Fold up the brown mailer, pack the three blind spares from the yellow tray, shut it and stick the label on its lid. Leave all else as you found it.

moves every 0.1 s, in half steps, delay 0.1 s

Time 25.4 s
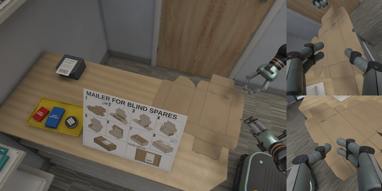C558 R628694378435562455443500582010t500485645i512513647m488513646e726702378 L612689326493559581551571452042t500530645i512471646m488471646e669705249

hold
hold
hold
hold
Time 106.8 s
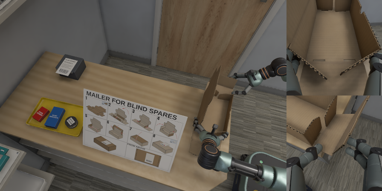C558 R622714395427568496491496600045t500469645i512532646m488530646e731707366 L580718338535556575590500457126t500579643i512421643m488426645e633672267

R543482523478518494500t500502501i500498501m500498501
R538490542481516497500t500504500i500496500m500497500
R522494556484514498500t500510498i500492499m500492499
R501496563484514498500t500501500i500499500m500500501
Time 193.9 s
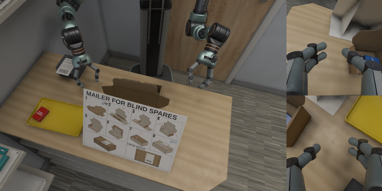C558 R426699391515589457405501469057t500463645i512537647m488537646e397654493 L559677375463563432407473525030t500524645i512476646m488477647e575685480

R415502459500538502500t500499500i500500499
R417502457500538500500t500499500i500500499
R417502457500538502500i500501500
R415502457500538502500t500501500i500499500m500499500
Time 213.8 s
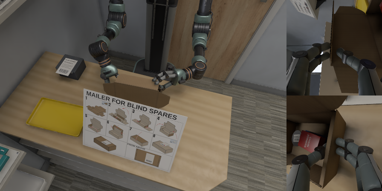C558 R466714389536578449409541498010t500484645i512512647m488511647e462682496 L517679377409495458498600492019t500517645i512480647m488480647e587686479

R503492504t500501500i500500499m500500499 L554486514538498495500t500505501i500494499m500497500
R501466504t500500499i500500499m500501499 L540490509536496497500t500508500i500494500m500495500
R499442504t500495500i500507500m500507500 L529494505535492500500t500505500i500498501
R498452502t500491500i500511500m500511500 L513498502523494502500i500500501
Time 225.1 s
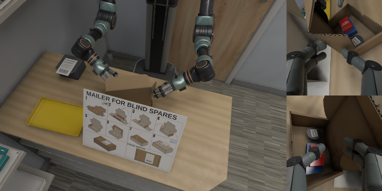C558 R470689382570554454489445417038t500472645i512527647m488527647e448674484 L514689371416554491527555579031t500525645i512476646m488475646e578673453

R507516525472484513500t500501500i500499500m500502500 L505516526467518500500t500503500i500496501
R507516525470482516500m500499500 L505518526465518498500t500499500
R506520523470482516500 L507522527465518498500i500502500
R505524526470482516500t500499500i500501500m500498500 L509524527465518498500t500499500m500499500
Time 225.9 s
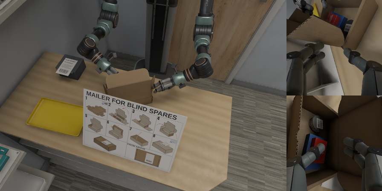C558 R471697391568555452524421443039t500472645i512527647m488528647e450680495 L517697380418555488547579540039t500529646i512471647m488473647e581679463

R492492501505488536500t500497500i500503500m500502500 L506492499490512465500t500503500i500498499m500497500
R492490501507488535500t500499500i500501500m500501500 L506490497491512463500t500501500i500499500m500499500
R494492501509490537500t500497500i500503500m500503500 L506490499491510463500t500503500i500496500m500496500
R494490501507490537500 L506490499490510465500m500497500
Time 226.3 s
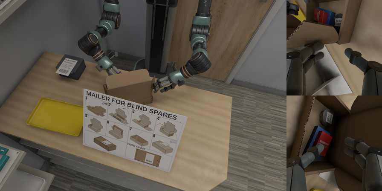C558 R469696391553575461550435443043t500469645i512530647m488530646e455677488 L519696379435575489571565528043t500531646i512470647m488470647e574677459

R496492503505492528500 L506492499493508475500
L504496501497504486500
R500498502 L500498502499500496500
hold
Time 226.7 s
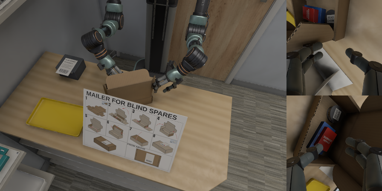C558 R468695391545582464560443444047t500467645i512531647m488531646e458676485 L520695378444582489579557523047t500533646i512468647m488468647e570675458

hold
hold
L501498504
L501496506
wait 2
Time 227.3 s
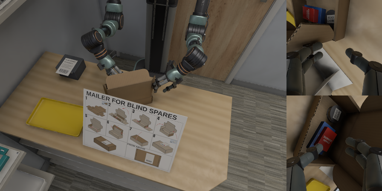C558 R468695391545582464560443444047t500467645i512531647m488532646e458676485 L520695379444582488579557523047t500533646i512468647m488468647e569675458

R496498503502502500500t500501500i500499500 L502498502
R483498507507512495500m500499500 L522494496500500502500
R469498510514524489500m500500501 L541490488505498505500i500501500m500501500
R462498513518530487500t500504499i500497499m500497499 L533484468514494512500
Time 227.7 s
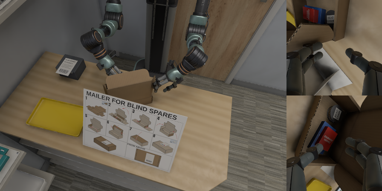C558 R466695392545582465555443438046t500468645i512531647m488531646e455676485 L523695378444582489578557524047t500533646i512468647m488468647e574675457

R461498511518530487500t500503500i500497500m500497500 L511480447522488518500t500499500
R459498512518530487500t500505499i500496499m500496499 L498476433526486522500t500495499i500503499m500503499
R459498512518530487500t500501500i500498500m500498500 L496478434527486524500t500499500i500501500m500501500
R463500511516528487500t500504500i500497500m500497500 L497478438524488522500t500496500i500503500m500503500
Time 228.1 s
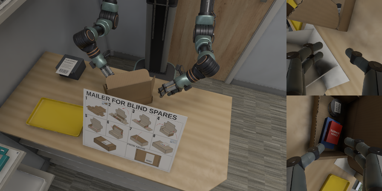C558 R459695393545582465536448423040t500471645i512528646m488529646e449675486 L525691368435576496570561537045t500531645i512469646m488469647e577667447

R469500510516528487500t500500501i500499501m500498501 L497478442522488520500t500501500i500500501m500500501
R477500506516528487500t500502500i500499500m500499500 L499484464515490514500t500501500
R480500504518530487500t500499500m500499500 Lm500499500
R484502501518530487500 L502498502
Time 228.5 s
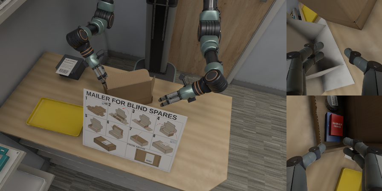C558 R452696395546582466514455412036t500473645i512526647m488526647e444675488 L524687356425566502557563552042t500530645i512470647m488470647e577653435

R488502500518528487500t500500501 L501498504500500500500
R489502498517530485500t500503500i500498500m500498500
R491502496518530487500t500501500i500499500m500499500
R495504493518530487500
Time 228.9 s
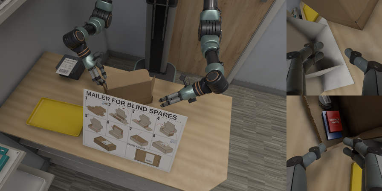C558 R449697394547582467486470406033t500474646i512525646m488525646e441673487 L524687356425566502557563553043t500531645i512470647m488470647e577653435

R499504492518530487500
R501504494518530487500
R501504494516530487500
R502504491516530487500
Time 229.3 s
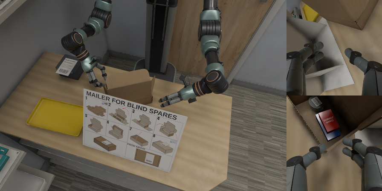C558 R448698392548581467463485408033t500474645i512525646m488525646e441672485 L524687356425566502557563553043t500531645i512470647m488470647e577653435

R502506491518530487500
R504504489518530487500
R504504489518530487500t500501500m500499500
R506506489518530487500t500503499i500499500m500498500
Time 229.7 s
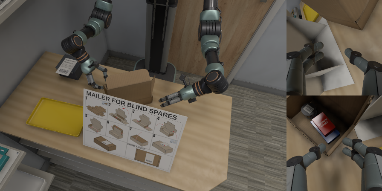C558 R449699390549581467443501418033t500474645i512525646m488525646e441671483 L524687356425566502557563553043t500531645i512470647m488470647e577653435

R506506491518530487500t500501500m500499500
R504504491516530487500
R504504489517530485500
R504508489518530487500t500502500i500499500m500498500
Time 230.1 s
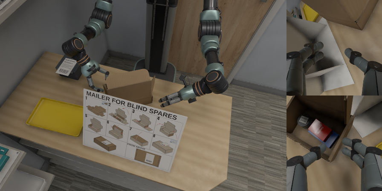C558 R450701387550580467427517434031t500475645i512524646m488524646e442670482 L524687356425566502557563553043t500531645i512470647m488470647e577653435

R504510491518530487500t500501500m500499500
R505524493516528487500t500503499i500498500m500498500
R505538493512524490500t500501500i500500501
R504550497509516494500t500502500i500499500
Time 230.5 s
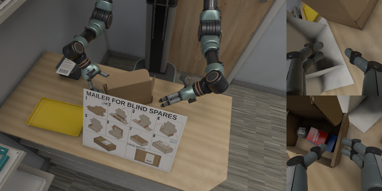C558 R451705385551579466418533453028t500477645i512523646m488522646e443670481 L524687356425566502557563553043t500531645i512470647m488470647e577653435

R500556500t500509497i500494498m500493498
R498538502t500504500i500495500m500496500
R501514504t500503501m500497501
R501498504t500500502i500498501m500498501
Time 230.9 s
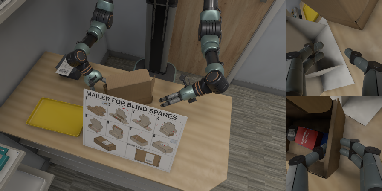C558 R451715384551579466416536458018t500483644i512519646m488518646e444670481 L524687356425566502557563553043t500531645i512470647m488470647e577653435

Rt500501500i500498500m500498500
Rt500511496i500491497m500491497
Rt500503500i500496500m500496500
Rt500500501i500497501m500497501
